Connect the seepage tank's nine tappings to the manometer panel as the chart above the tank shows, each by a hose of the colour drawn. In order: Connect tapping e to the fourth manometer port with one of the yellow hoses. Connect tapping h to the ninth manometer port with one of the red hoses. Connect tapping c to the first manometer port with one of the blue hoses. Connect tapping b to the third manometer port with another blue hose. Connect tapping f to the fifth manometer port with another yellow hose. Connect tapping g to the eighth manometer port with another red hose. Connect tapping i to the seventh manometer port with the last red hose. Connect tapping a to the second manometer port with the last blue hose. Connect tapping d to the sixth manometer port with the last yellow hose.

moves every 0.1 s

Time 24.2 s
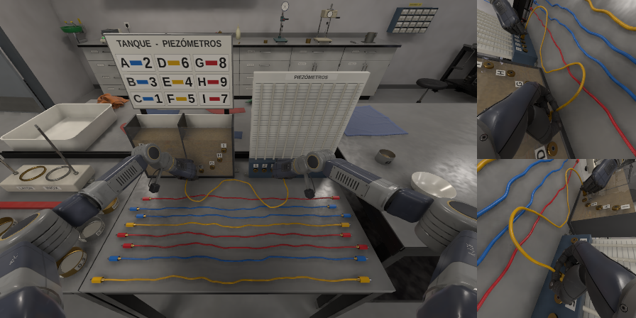C542 R547645383521584550403513519000t519538606i520549607m506545562r490543556l478542551e603584292 L445648383482590540402486488000t516461606i519447608m506457570r490459562l479460556e401592291 E500541

Rt502519488i504483487m500500499r500500499l500500499
Rt501515491i503486490m500501499r500501499
Rt501513492i503489491m500500501r499500500l501500500 Lt503496498i501503498m500500501r500500501
Rt500505496i501499496m500500504r500498504l500500503 Lt502501499i500498499m500500502r500500502l500500501
Rt499497501i499510500m500497507r500496508l501497507 Lt502506502i499492500m500500502r500501503l500500502
Rt499494500i498513500m500498510r500499507l501498505 L500499499t501507500i498491500m500500502r500500502
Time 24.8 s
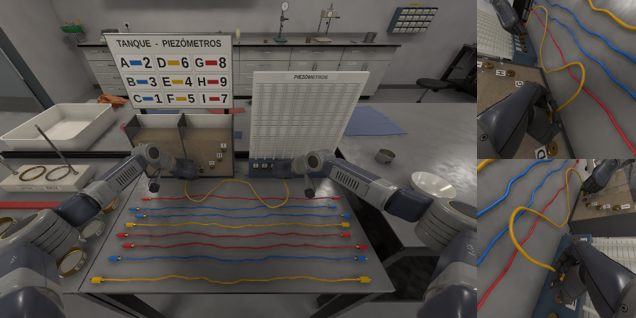C542 R547646383521584549403513519000t518537606i520553607m506544565r490541559l478541553e603584292 L445648383482590540402486488000t517463606i519444608m506457572r490459564l478460557e401592291 E500541

Rt499493501i498512501r500499504 Lt501507501i499492500m500500502r500500502
Rt500494500i499506501m500500503r500500502l500500502 Lt500503499i499497500m500500502r500500501l500501501
R500499499t501498500m500500502r500500502
Rt500501500i500499500m500501502r500500502 Li500501500
R500493496500501500500r500500502l500500502 L501494496l501500501
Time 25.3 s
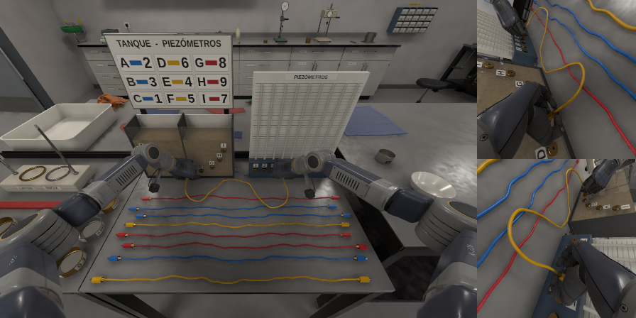C542 R547646383521584549403513518008t518530607i518563608m506543573r490541564l478540557e603584292 L445648383482590540402486488006t517468606i518437608m507457574r490460566l478461559e401592291 E500541

R500483490 L501486491500499500500
R506480487498504499500r500500501l501500501 L498482488499494502500
R515484487496510497500l501500501e508478498 L493483487496486505500e489482499
R523492489493516495500e505476501 L487489488494480507500e491479501
R528500491490521495500l500499501e500480504 L482497490493476506500e495484502
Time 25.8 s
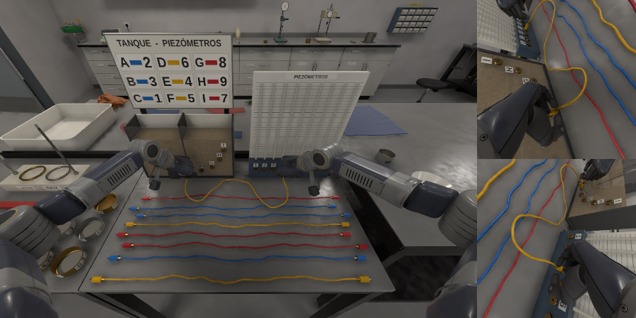C542 R551638378529586543406517529006t517532607i518563608m507544574r490541566l479540559e608574290 L443641378472590534405480475006t517468606i518438608m507457574r490460566l479461560e395585289 E500541

R531505493490525496500 L478502491494473505500e496489500
R531506493492527497500 L477504491496472503500e496493498
R530505492495528498500 L478504490499472502500e495498495
R530506491498528499500 L478505489503472502500e493500492
R531506491502527498500 L479505489506473502500e492501490
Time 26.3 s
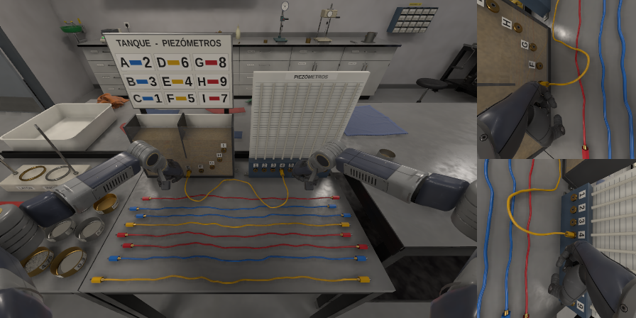C542 R569641373547588511431529567006t517532607i518563608m507544574r490540566l478539560e609568290 L430643372455589508432472433006t517468606i518438608m507457574r490460566l479461560e392582286 E500541

R531506491506527497500 L479504490509473502500
R530506491508527496500 L479505490511474504500
R530507491510526494500 L479506490512475506500
R530508491511524492500 L479507490513476507500
R529509491510522491500 L479507490514477508500
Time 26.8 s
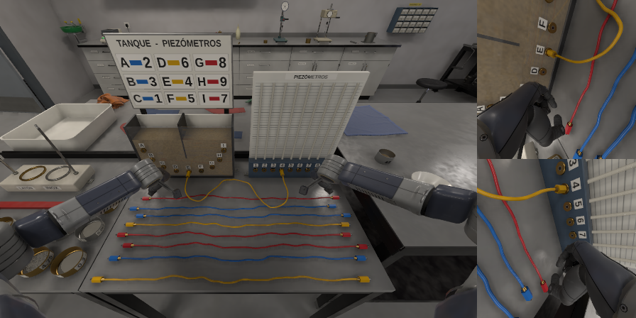C542 R587645368555583497475520595006t517532607i518563608m507544574r490540566l478539560e612570286 L417646367447585501475485404006t517468606i518438608m507457574r490460566l479461560e389588280 E500541

R524510492508518491500 L482508491512480508500
R517511495506512493500 L486511493509485507500
R510508497503506496500 L492509495505492505500
R504503498501502499500 L497503497502497503500
L499500499
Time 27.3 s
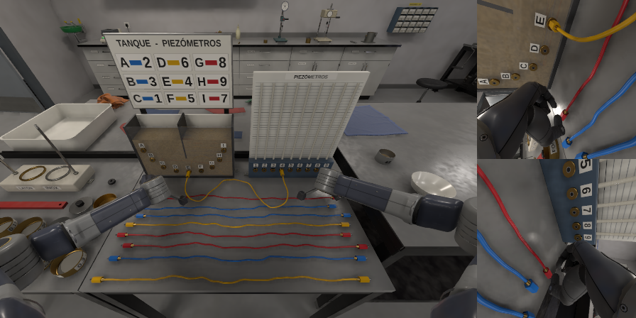C542 R597650365563577491501511599006t517532607i518563608m507544574r490540566l478539560e611575286 L409650363438578499503501400006t517468606i518438608m507457574r490460566l479461560e391594278 E500541

hold
hold
hold
R499507499e497502503 L499506499499500499500e501499503
R498513499500500501500e496507503 L499512499499499498500
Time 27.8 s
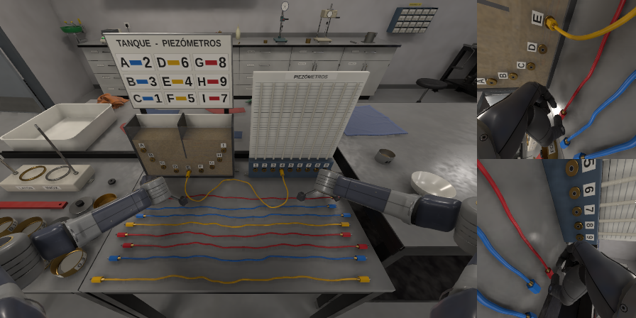C542 R597652365563577491501511599006t517532607i518563608m507544574r490540566l478539560e610575287 L409652363438578498504500400006t517468606i518438608m507457574r490460566l479461560e391594279 E500541

R498514499e497508501 L500514500
R498512499e497508501 L500513499
R499508500501502500500e496506503 L500508499
R500503501502505500500 L500503499
R500501502503506500500
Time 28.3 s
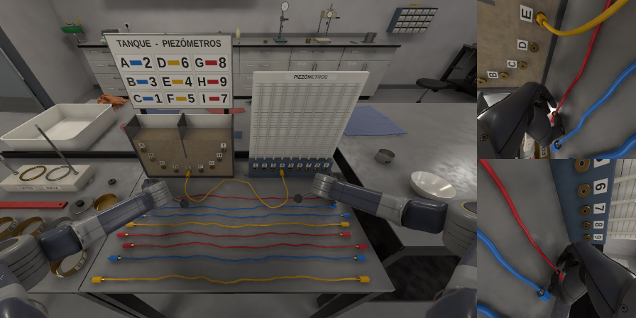C542 R596656365562578490504509599006t517532607i518562607m507544574r490540566l478539560e608579288 L409657363439579497504500400006t517468606i518438607m507457574r490460566l479461560e392596279 E500541

R500501502503506500500 L500502499
R499501502503506500500
R498502502504505500500
R498502501504503499500 Lt501500501
R498502500504501499500 Li500500501
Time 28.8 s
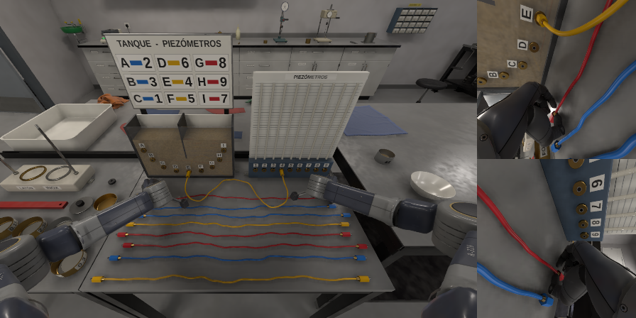C542 R596657367561578490514501599006t516532607i518561607m507544574r490540566l478539560e606582290 L409657364439579498504500400006t517468606i518438607m507457574r490460566l479461560e393596280 E500541

R498502500t501500500i499502502
hold
Rt502500500
Ri499503502
Rt501504500i500497501 L500502499499500500500t501496500i501504501
Rt501505500i501496501
Ri501495500 Lt500496500i500505500
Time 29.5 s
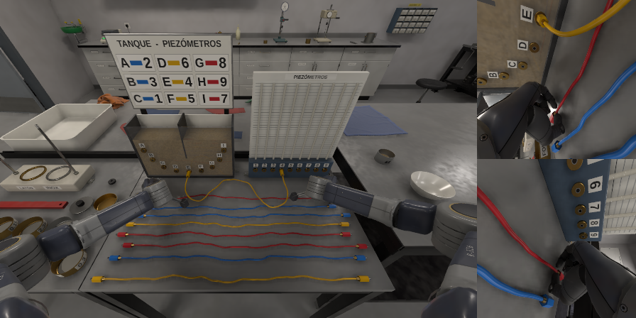C542 R596657367562578492514499599002t517535606i518560608m507544574r490540566l478539560e606582290 L409656364439579497504500400002t518466607i518440608m507457574r490460566l479461560e393596280 E500541

Ri500495500 Li500505500
Ri500495500 Lt500498500i501505500
Rt500501500i500500501 Li500505500
Rt501501498i501496498l501500499 Lt500498500i500502500
Rt502512493i503487493m500500497r500500498l501501498 Lt501493496i501508496m500500499r500500499l500500499
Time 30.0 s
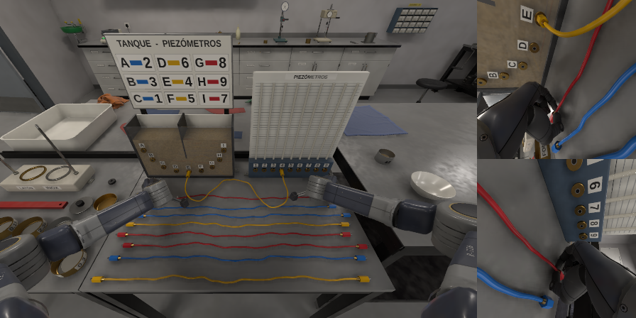C542 R596657367562578492514499599000t518537606i519557608m507544574r490540566l478539560e606582290 L409656364439579497504500400000t517463607i519444608m507457574r490460566l479461560e393596280 E500541

Rt503519487i505480486r500500497l501500497 Lt503484489i504516489m500500497r500500497l500500497
Rt503522485i505478485m500500497l501500497 Lt504477483i506523483
R499502498i505478484m500500497r500500497l501500497 L500501498m500500497r500500497l501500497
R498498498t503523484m500500497r500500497 L503493498499501500500m500500497r500500497l501499498
R498495498499499501500i505477483m500500497l500500498 L507484499499502499500t504476483m500500497l501499498
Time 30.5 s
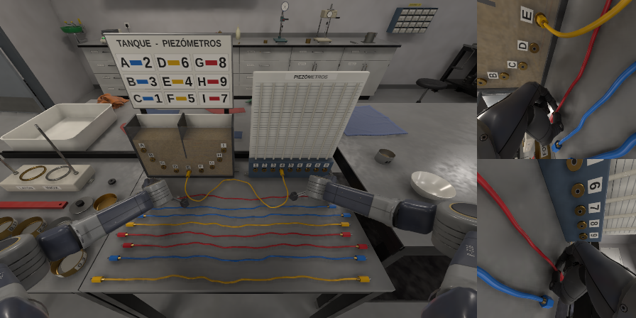C542 R596656367561578491514500599000t518537606i519555608m507544569r490540562l479539556e607582290 L410656363439579497503499400000t517463607i519445608m507457570r490460562l479460556e392596279 E500541

R499491499497493503500t503524483m500500497r500500497l500500498 L516476500496507497500i505522483m500500497r500500497l500500498
R499489499494487506500t503521486i504480485m500500497l500500498e512484491 L526474501493513495500t503480487i504519487m500500497r500500497l500500498
R499489499491481508500t503518489i504483488m500500497r500501497l500501498e514480489 L533477502490518493500t502484490i503516490m500500497l500500498
R499490500489477508500t503514492i503486491m500500497r500501497l500501498e514480487 L537482503488522493500t502487492i503513492m500500497r500499497l500499498
R499490500489476508500t503516490i503484489m500500497l500501498e511481489 L538485504488524493500t502485491i503514491m500500497l500499498
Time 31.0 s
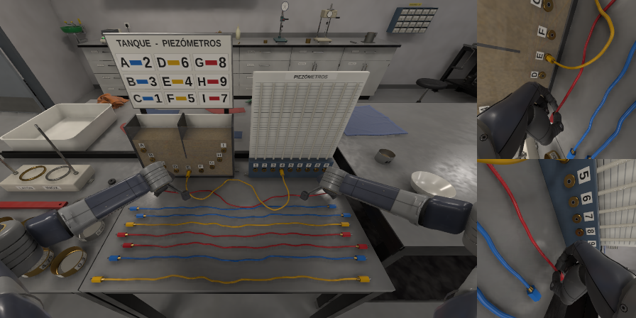C542 R594652367554584496485514598000t516537607i519555609m507544565r490541558l479540552e613573284 L425644365446584500476485404000t517464607i519445609m507457565r491460558l479460553e391588283 E500541

R500490501489475507500t503519488i504482487m500501498r500501498 L539487504488525494500t502482489i503516489m500499498
R500490502490474505500t504521486i505480485l500501499 L539488503489526496500t503480487i504518487r499499499l500499499
R500490502491474504500t504523484i505478483r500502499 L539487503491527497500t503478485i505520485m500498499l500499499
R501490502493473503500t506525482i506476480l500501500 L539487503494527498500t504476483i505522483r499499499e512491516
R502491502496472501500 L539488502497527499500t504474480i505524480r500498499e512491515
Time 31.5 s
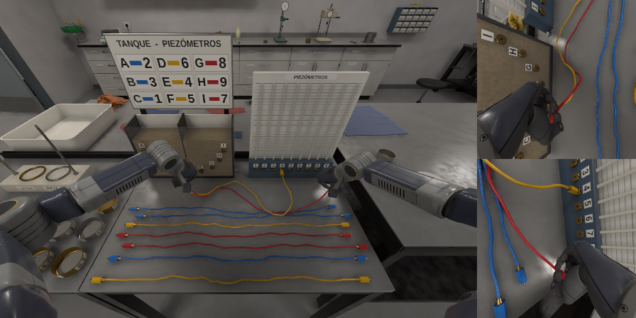C542 R594647369546588506440527575000t515539606i519554608m507545563r490543556l478541551e616567280 L447637367454588509432472432000t517463607i519445609m507455563r490458556l478458551e396581292 E500541

R502493503499471501500 L539488502500528499500i506524480e512495513
R502494504501471501500 L539488502503528498500e511499510
R503496505503472502500 L539489502505527496500e509503507
R502497506505472503500 L538489503506526495500e510507506
R501499507507472504500 L535490507506523494500t506477483e512508507
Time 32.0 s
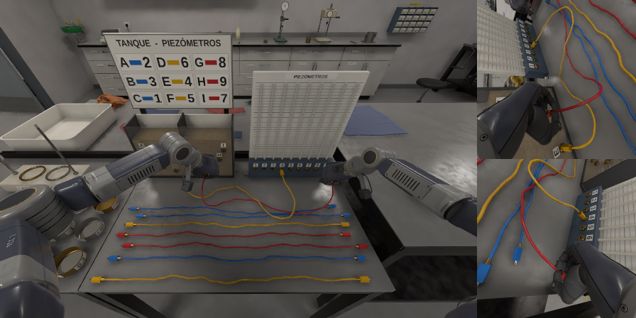C542 R595644373533589531409522534000t516539606i519554608m507545563r490543556l478542551e617576277 L470631370470589535406478475000t515460605i519448608m507455562r490457556l478458551e402580297 E500541

R500500508507474505500 L531493510506519494500e514507508
R500502508505482505500 L520498514504511496500e514506508
R499502507503489503500t505522485i505479483 L509501515501505498500e514505508
R499501503501495501500t504518489i504482487m500501499r499501499l500501499 L503502508500502499500t506478485i505521483e508504504
R499499500t504514492i503486490m500501498 L500500501t505480487i504519485e502501501
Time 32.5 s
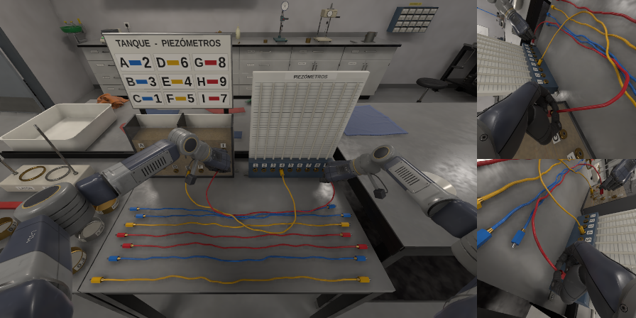C542 R594645377515588545401514507000t516539606i519554608m507545563r490543556l478542551e613584280 L480630377483588544401485493000t515460606i519448608m507455562r490457556l478458551e408583301 E500541

Rt503511494i502488492 L499499498501500499500t505484491i504516489m500500499r500499499l500500499e500500500
Rm500499500 Lt504488494i502512492
Ri502488492
Rr500500501l501499501
Rm500500501
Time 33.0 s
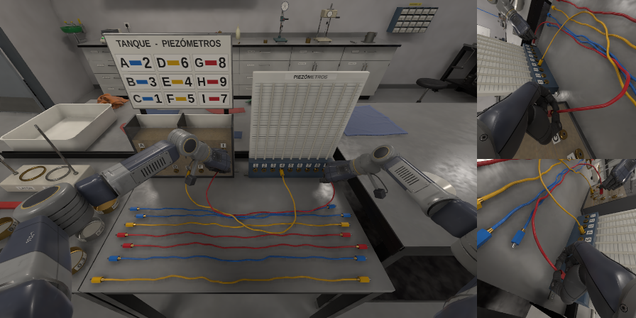C542 R595645378515588546401514507000t516539606i519554609m507545562r490544555l478542550e613584280 L480630377484588545401486493000t515461606i520448609m507455562r490456555l478458550e408583301 E500541

R499499499 L499499499m500500501r500501501l500500501
R498499499
hold
hold
hold
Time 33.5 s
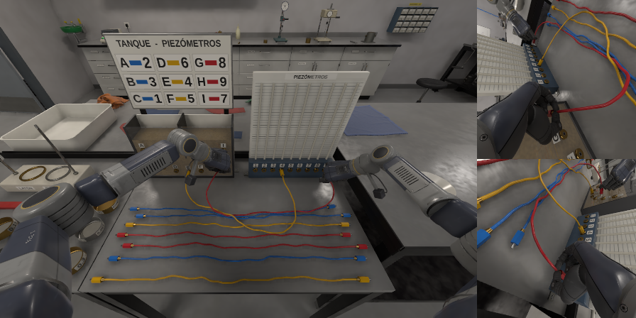C542 R594645378515588545401514507000t516539606i519554609m507545563r490544556l478542551e613584280 L480630377484588545401486493000t515461606i520448609m507455562r490457556l478458551e408583301 E500541

R499499499501501498500 L500499500502495500500l501500500
R499499500503502496500 L500499501503490500500
R500499501504502495500 L499499501503488500500
R500499500503502495500 L499500500504488500500
R499499500503502496500 L500500501504488500500
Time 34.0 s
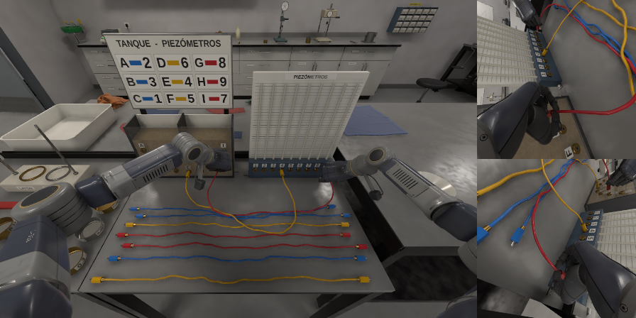C542 R595645379524584549403521511000t516539606i519554609m507545563r490544556l478542551e614583278 L480630378475585546405487473000t515461606i520447609m507455562r490457556l478458551e408582301 E500541

R499499501503502496500 L500500501504488500500
R500499501503502495500 L500499500504489500500
R500499501504502496500 L499499500503489500500e504499503
R499499502 L499500502502493500500
R499499504 L499500504
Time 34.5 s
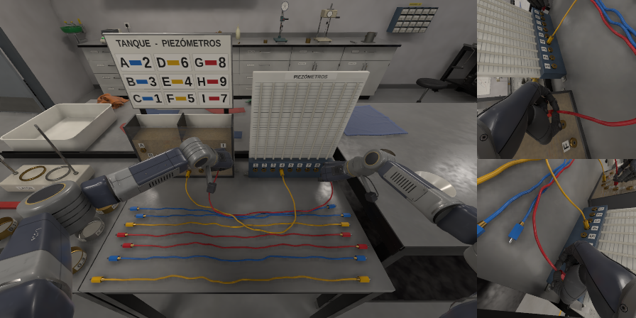C542 R595645380530580553405526515000t516539606i519554609m507545563r490544556l478542551e615582277 L480630380467583546411488457000t515461606i520447609m507455562r490457556l478458551e409582302 E500541

R498499505500500499500 L499500505
R499499505 L499499505
R498499507 L498500507
R497499510t504514492i503486490 L497501511t504487493i502513491
R497501512t504517490i503484488 L496502514t504485491i502515489
